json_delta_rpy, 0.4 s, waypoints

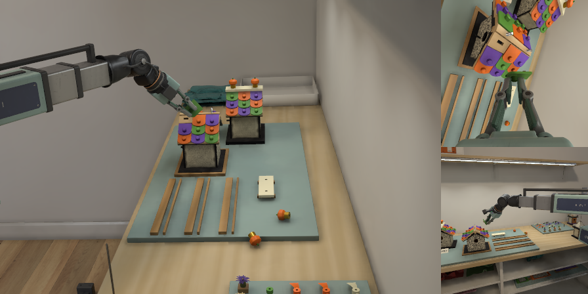R 622 -500 228, 43 -55 -71, 32 -65 69, 11. Base. Camera -977 -720 730, 93 8 -36, 6 -100 -5

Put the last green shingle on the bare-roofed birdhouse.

{"arm": {"position": {"x": 23.6, "y": 19.9, "z": -6.9}, "rotation": {"roll": -17.6, "pitch": 21.1, "yaw": 17.3}, "grip": 0.00}}
